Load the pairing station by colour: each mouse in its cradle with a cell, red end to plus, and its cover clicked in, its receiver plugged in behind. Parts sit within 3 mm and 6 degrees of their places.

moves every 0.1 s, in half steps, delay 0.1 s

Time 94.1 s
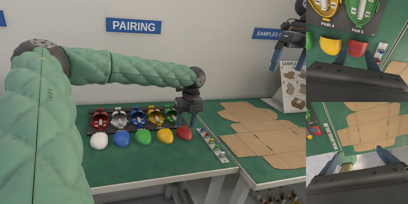C526 R624542418500600500597500526110e709475324 L544612423500600500598500520061e439533356

hold
L498496498
hold
L500506498
L498524498e511518508
L498536498
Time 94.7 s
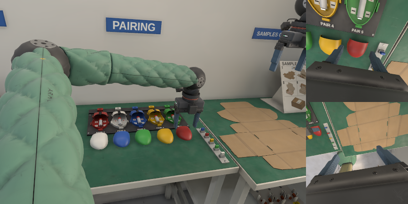C526 R624542418500600500597500526110e709475324 L544614423500600500598500520077e439534356

L498534498
L500522498
L498510498
L498500498
hold
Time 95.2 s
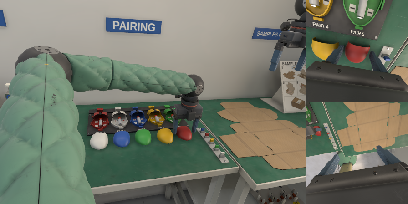C526 R624542418500600500597500526110e709475324 L544620423500600500598500520077e439537357

hold
L498496498500500500477
hold
hold
hold
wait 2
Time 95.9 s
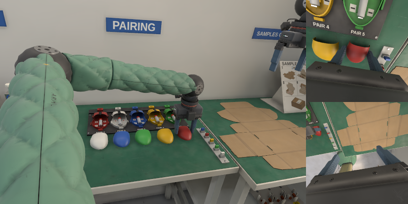C526 R624542418500600500597500526110e709475324 L544620423500600499598500520061e439537357

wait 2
L500488498
L500470498
L490450499
L472434500e487472490
L441438503e467472479
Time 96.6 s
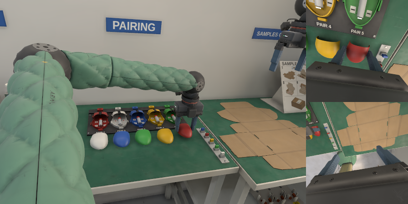C526 R624542418500600500597500526110e709475324 L543616423500600500598500520060e439535356

L406456506e442488467
L380480506e431504461
L369490509500498500500e428506457
L371496509e434510458
L372498507500498500500e438514458
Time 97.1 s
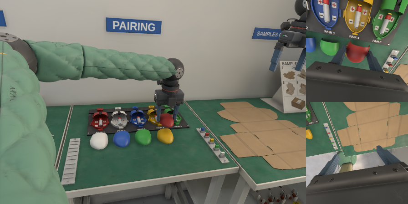C526 R624542418500600500597500526110e709475324 L523606425500600500598500520060e422530346

L367496508e436516454
L369496509500496500500e444516457
L373498509e450514458
L369498509e454510459
L374498507500498502500
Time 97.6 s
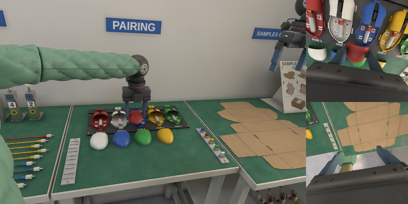C526 R624542418500600500597500526110e709475324 L486607428501600500597500523060e405532332

L371498509
L379506508
L398518505e475520476
L429524503e488516488
L462524500
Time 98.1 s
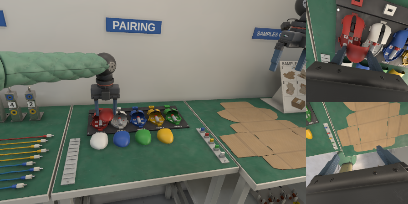C526 R624542418500600500597500526110e709475324 L456608430500600499597500523060e394535321

L486518500
L498508498500498500504
L500500498
L500498498500500498490
L498498498
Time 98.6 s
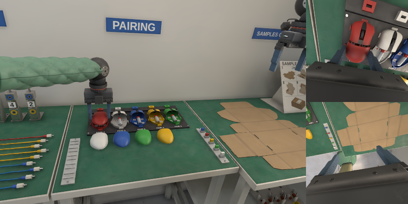C526 R624542418500600500597500526110e709476324 L451613430500600499597501524064e392537320

hold
hold
hold
hold
L500504498
L500510498
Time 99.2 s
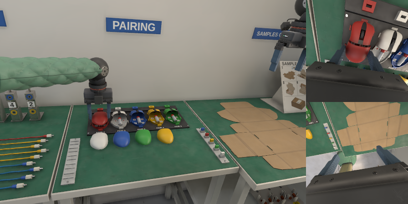C526 R624542418500600500597500526110e709476324 L451613430500600499597500524065e392537320

L501512496
L499512496500500502500
L498514498
L500516498499500504500
L498522498500500502500
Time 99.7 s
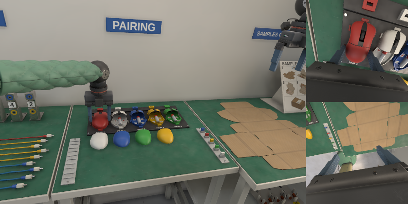C526 R624542418500600500597500526110e709475324 L451616430499600499597501524065e392538320

L498528498500500498500
L498528498
L498526498
L498518498
L498506498e507504509
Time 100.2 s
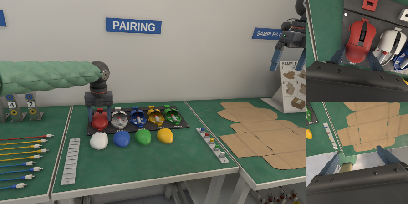C526 R624542418500600500597500526110e709475324 L451616430499600500597501524065e392539321

L498498498e507502509
L500492498e507502509
Le507504509
hold
L500492498
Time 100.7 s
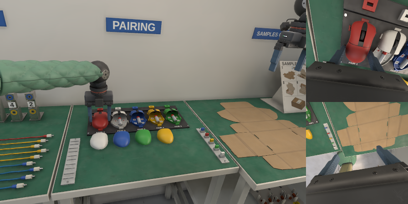C526 R624542418500600500597500526110e709475324 L451616430499600499597501524065e392538321

hold
hold
hold
L500500498
L500504498
hold
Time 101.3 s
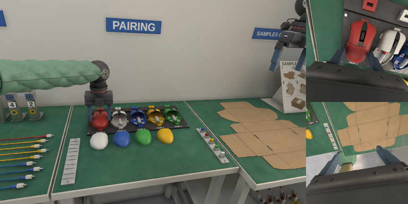C526 R624542418500600500597500526110e710475324 L451616430499600499597501524065e392538320

hold
L500500498500500498512
hold
hold
L498498498
L497494495
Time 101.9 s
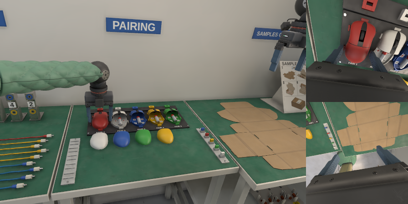C526 R624542418500600500597500526110e709475324 L452616430500600499597500524077e392539321

L500478490
L504462476
L511458439502498500500e480480471
L517468399e465484450
L520484380500496500500e459490439
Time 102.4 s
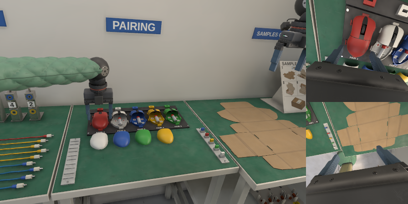C526 R624542418500600500597500526110e709475324 L453611425500600500597500524077e390536316

L519500388e465502448
L514516417
L507520455
L503516480
hold
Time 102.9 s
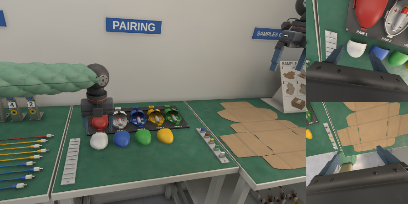C526 R624542417500600500597500526110e709476324 L457611403500600500597500526077e381535304

hold
hold
hold
L499516496
L499534496
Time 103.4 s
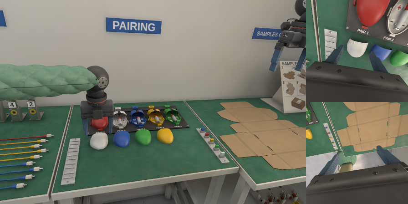C526 R624542418500600500597500526110e709476324 L457612402500600500597500526077e381535303

L499540496500498500500
L498532498
L500516498
hold
hold
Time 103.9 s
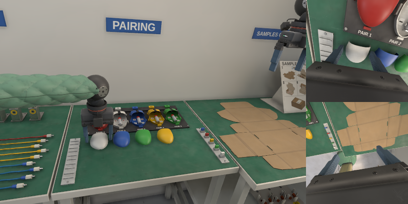C526 R624542418500600500597500526110e709476324 L457620401500600499596500527077e381539304

hold
L498498498502500500477
hold
hold
hold
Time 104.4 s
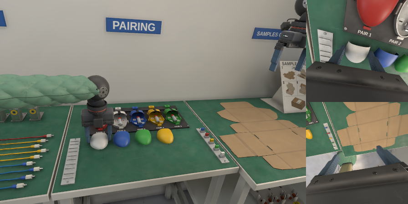C526 R624542418500600500597500526110e709476324 L457620401500600500596500527065e381539304

hold
hold
L498494498
L498480498e505490507
L500462500
L506444511
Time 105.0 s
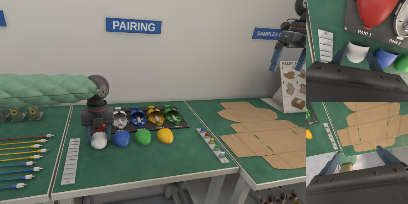C526 R624542418500600500597500526110e709476324 L457619401500600500596500527060e381538303

L512436526
L527446561498502500500e541484561
L541468589498504500500e562490588
L549486606500504500500e574498600
L548498610502504500500e578508599
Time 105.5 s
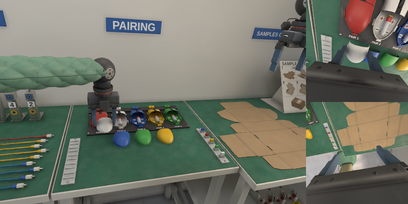C526 R624542417500600500597500526110e709475324 L461607410500600499597500526060e387533313

L541512593502504500500e572516586
L532522572e562520570
L516526539502502500500
L506522515
L500514502502500500504
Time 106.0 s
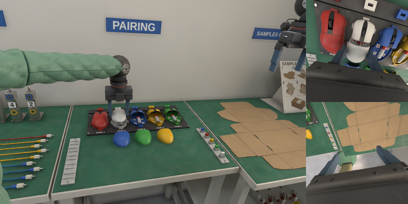C526 R624542418500600500597500526110e709475324 L472611434500600499597500523061e402535330

hold
hold
L498498498500500500490
hold
L499496496
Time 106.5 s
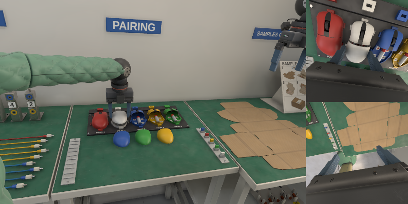C526 R624542418500600500597500526110e709475324 L472613435500600500597501523064e402536331

hold
hold
hold
L500504498
L500512500
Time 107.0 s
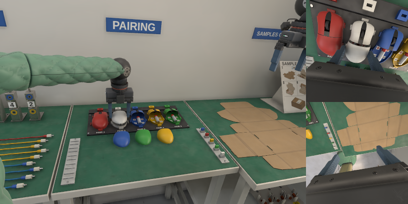C526 R624542418500600500597500526110e709475324 L472613435500600500597501523065e402536331

L498514498
L498514498
L498514498500500502500
L500516498
L498524498
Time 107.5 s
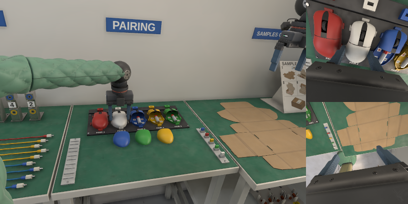C526 R624542418500600500597500526110e709475324 L472616435499600500597501523065e402538331

L498528498498500498500
L498530498
L498528498
L498518498
L498508498
